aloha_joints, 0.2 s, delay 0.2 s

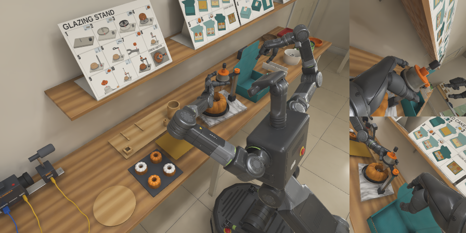R joints 131 88 -53 104 116 -97 0, 370 -399 300, 22 14 -97, 83 50 26, 31, tips 15 16 125, 13 80 129, 7 43 74, -10 40 66, -22 39 59. L joints 132 20 -114 108 136 22 66, 496 -175 226, -28 -96 0, -96 28 0, 96, tips 15 9 124, 24 -102 126, 7 -102 126, -10 -40 66, -21 -39 59. Torso joints 117. Base. Camera -46 829 987, 48 -54 -69, -75 -67 0
[2.311, 0.356, -1.993, 1.883, 2.373, 0.392, 1.154, 1.00, 0.015, 0.009, 0.124, 0.024, -0.102, 0.126, 0.007, -0.102, 0.126, -0.010, -0.040, 0.066, -0.021, -0.039, 0.059, 2.283, 1.529, -0.920, 1.808, 2.022, -1.688, -0.003, 0.32, 0.015, 0.016, 0.125, 0.013, 0.080, 0.129, 0.007, 0.043, 0.074, -0.010, 0.040, 0.066, -0.022, 0.039, 0.059, 0.117, 0.000, 0.000, 0.000]

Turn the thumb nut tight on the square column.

[2.311, 0.355, -1.993, 1.882, 2.372, 0.391, 1.154, 0.96, 0.015, 0.004, 0.125, 0.024, -0.102, 0.125, 0.007, -0.103, 0.126, -0.010, -0.040, 0.065, -0.021, -0.039, 0.060, 2.284, 1.528, -0.919, 1.808, 2.022, -1.689, -0.001, 0.32, 0.015, 0.016, 0.125, 0.013, 0.085, 0.127, 0.007, 0.043, 0.075, -0.010, 0.040, 0.066, -0.021, 0.039, 0.059, 0.117, 0.000, 0.000, 0.000]
